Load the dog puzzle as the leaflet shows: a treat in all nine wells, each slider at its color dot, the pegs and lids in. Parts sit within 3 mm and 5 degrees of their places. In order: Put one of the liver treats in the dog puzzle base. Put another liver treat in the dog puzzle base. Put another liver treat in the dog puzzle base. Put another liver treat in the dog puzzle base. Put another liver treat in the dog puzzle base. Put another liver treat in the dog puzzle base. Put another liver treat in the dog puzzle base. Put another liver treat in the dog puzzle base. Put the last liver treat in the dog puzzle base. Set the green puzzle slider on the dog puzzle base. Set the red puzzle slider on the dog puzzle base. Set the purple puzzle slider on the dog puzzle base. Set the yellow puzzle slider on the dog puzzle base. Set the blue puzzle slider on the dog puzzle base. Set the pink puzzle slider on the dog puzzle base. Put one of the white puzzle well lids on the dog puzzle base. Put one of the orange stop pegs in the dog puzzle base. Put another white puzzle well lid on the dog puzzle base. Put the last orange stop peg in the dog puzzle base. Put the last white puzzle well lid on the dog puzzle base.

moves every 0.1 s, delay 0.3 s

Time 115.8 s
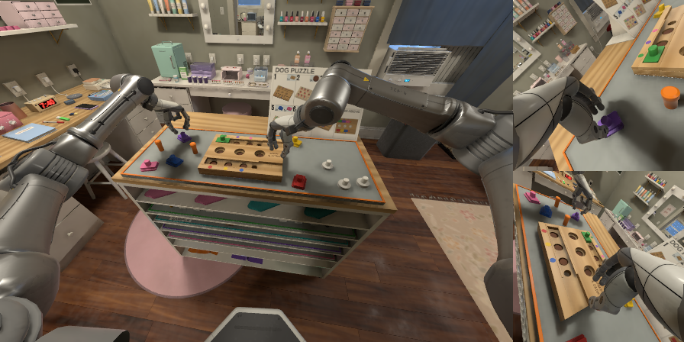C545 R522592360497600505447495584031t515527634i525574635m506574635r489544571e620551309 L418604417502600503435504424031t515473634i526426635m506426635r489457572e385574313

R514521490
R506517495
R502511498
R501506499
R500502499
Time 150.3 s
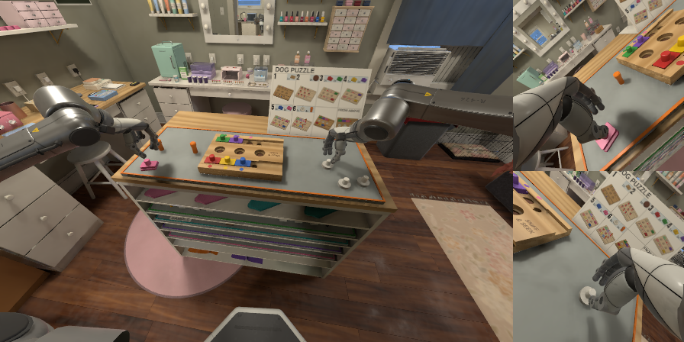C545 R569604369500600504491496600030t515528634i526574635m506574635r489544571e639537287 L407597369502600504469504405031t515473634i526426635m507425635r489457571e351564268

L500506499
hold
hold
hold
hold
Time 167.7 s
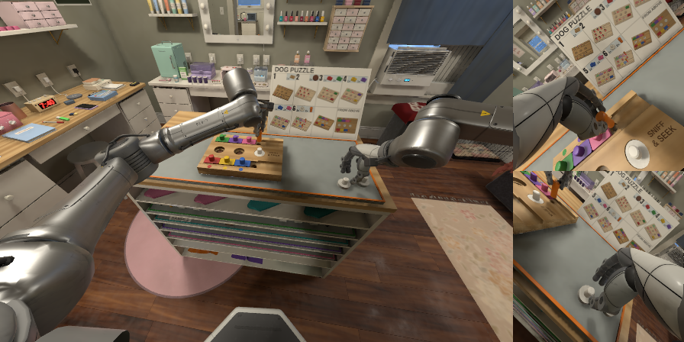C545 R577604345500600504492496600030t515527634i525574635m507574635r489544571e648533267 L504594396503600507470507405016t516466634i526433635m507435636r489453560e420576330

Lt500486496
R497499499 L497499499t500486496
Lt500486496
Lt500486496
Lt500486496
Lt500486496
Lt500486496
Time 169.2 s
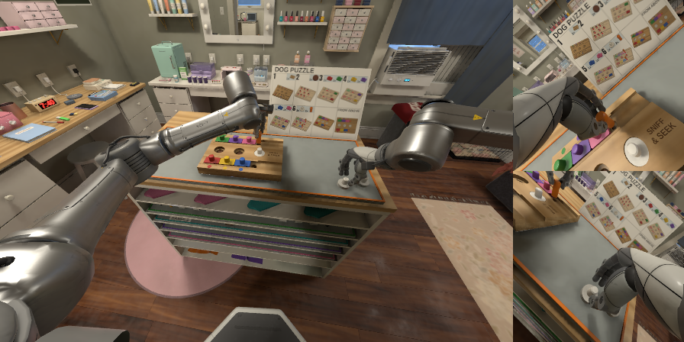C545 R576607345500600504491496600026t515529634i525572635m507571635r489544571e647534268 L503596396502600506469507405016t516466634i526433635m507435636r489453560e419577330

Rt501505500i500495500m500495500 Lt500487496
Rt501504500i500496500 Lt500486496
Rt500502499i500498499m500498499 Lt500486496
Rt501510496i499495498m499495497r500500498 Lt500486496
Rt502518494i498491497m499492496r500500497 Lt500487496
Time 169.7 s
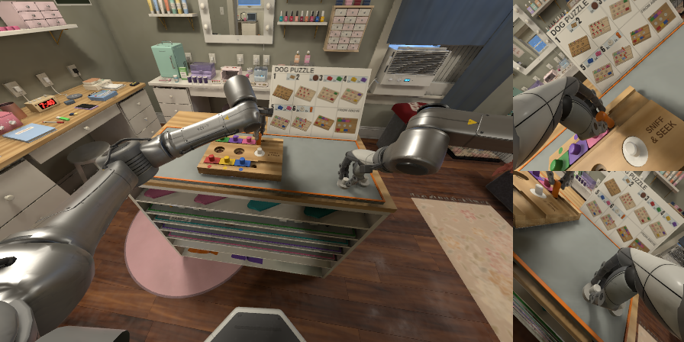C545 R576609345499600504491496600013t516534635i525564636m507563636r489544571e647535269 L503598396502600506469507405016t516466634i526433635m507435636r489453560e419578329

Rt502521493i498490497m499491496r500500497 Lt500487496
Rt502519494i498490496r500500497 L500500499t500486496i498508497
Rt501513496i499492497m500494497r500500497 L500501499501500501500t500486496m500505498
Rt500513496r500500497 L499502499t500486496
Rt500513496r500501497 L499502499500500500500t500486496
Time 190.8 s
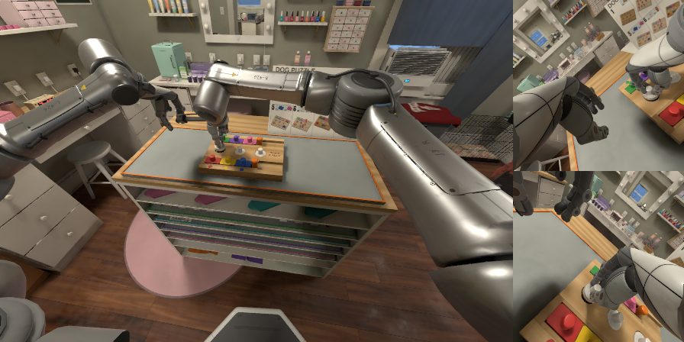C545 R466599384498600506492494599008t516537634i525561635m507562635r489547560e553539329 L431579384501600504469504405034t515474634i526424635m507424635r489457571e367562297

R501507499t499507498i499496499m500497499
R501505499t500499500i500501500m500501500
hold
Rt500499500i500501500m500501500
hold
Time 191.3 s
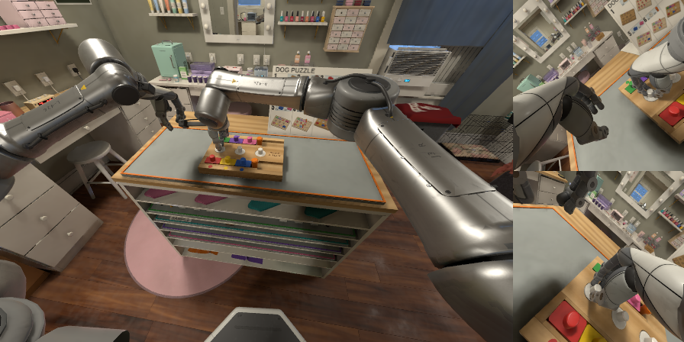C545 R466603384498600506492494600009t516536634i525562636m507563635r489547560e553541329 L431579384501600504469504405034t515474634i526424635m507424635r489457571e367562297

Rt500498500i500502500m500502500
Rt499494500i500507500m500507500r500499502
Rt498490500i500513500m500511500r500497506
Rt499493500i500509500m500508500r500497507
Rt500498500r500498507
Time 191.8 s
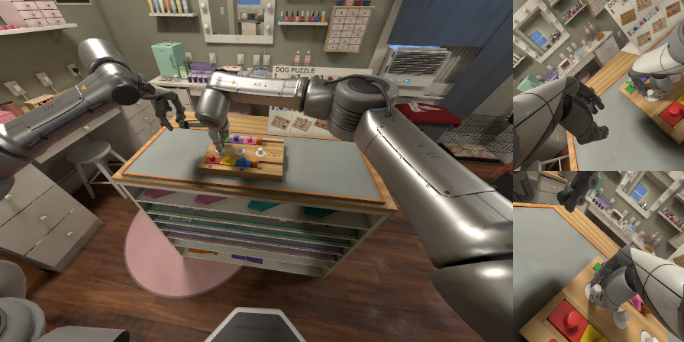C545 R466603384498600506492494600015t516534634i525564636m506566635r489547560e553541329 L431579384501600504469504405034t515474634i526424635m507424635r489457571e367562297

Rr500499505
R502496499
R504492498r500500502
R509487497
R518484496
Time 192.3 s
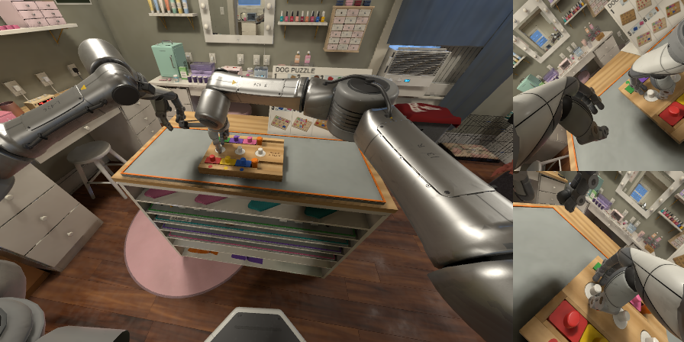C545 R466603384498600506492494600031t515527634i525574636m507575635r489543570e553541329 L431579384501600504469504405034t515474634i526424635m507424635r489457571e367562297

R531483493
R543484491499500500500
R552485489
R556485488499500499500
R557486488e552495489
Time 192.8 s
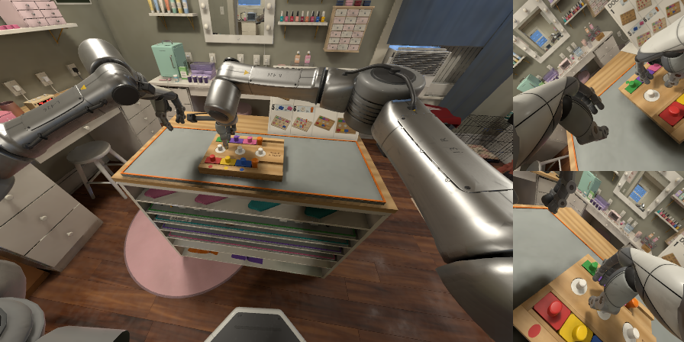C545 R475597382497600506492494599031t515527634i525574636m507575635r489543571e561537329 L431579384501600504469504405034t515474634i526424635m507424635r489457571e367562297

R557486488
R557487488
R557486488
R557486488498500499500
R558486488
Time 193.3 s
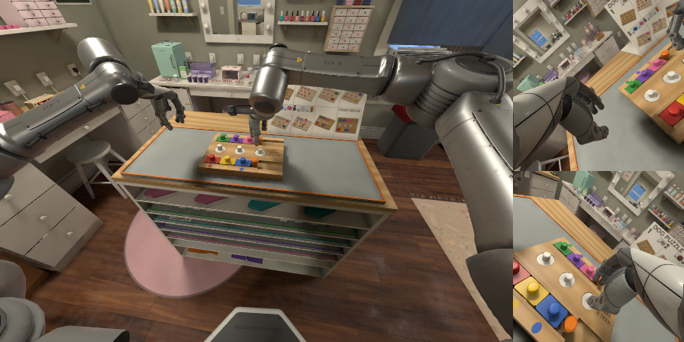C545 R504589376498600506492494599031t515527634i525574636m507575635r489543571e588532323 L431579384501600504469504405034t515474634i526424635m507424635r489457571e367562297

R557487489
R554487489
R547489490
R538491492
R527493494
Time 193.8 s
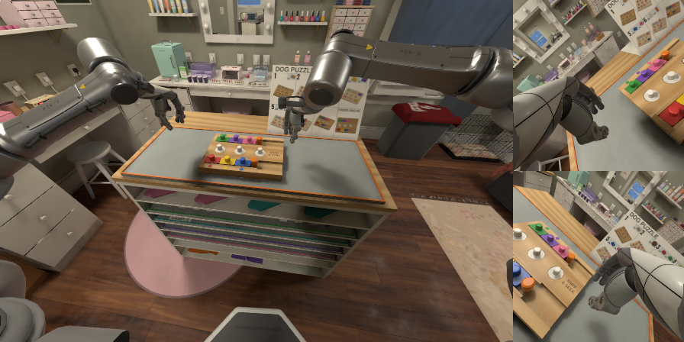C545 R533582371499600505492495600031t515527634i525574636m507575635r489543571e614528309 L431579384501600504469504405034t515474634i526424635m507424635r489457571e366562297

R518495496
R510497497
R506498498
hold
hold
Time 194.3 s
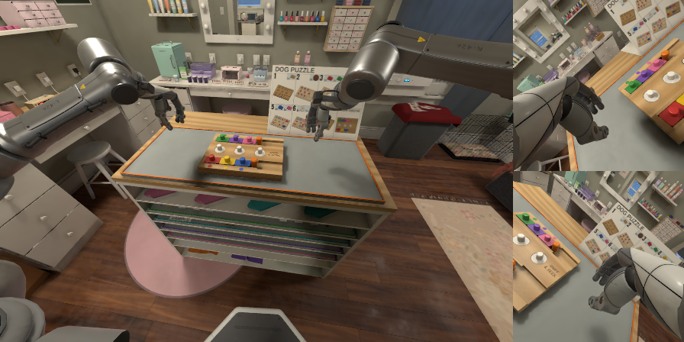C545 R548579368499600504492496600031t515527634i525574636m507575635r489543571e627527297 L431579384501600504469504405034t515474634i526424635m507424635r489457571e366562297

hold
hold
hold
hold
R500500499
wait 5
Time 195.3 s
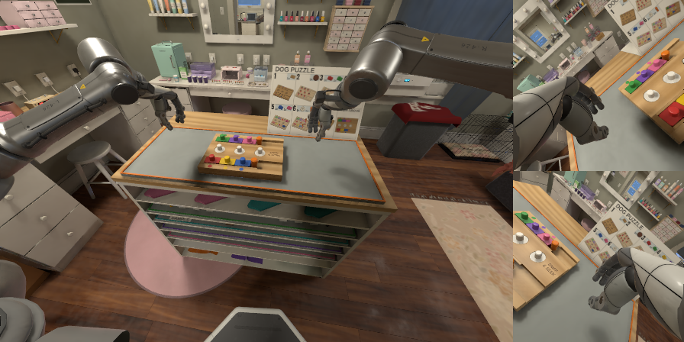C545 R549579367499600504492496600031t515527634i525574636m507575635r489543571e628528296 L431579384501600504469504405034t515474634i526424635m507424635r489457571e366562297

hold
hold
hold
hold
hold
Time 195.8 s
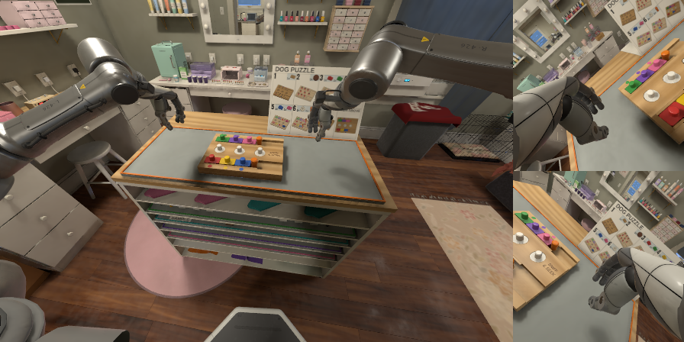C545 R549579367499600504492496600031t515527634i525574636m507575635r489543571e628528296 L431579384501600504469504405034t515474634i526424635m507424635r489457571e366562297

hold
hold
hold
hold
hold
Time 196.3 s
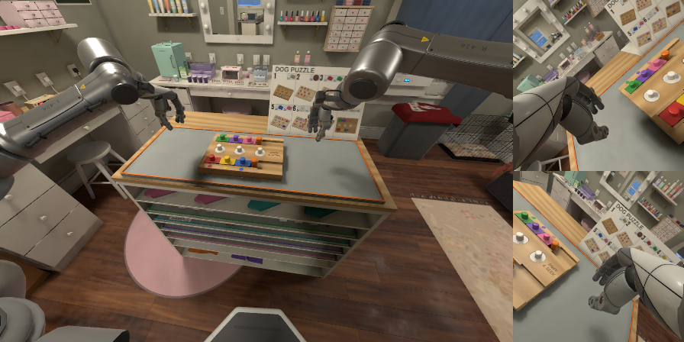C545 R549579367499600504492496600031t515527634i525574636m507575635r489543571e628528296 L431579384501600504469504405034t515474634i526424635m507424635r489457571e366562297

done
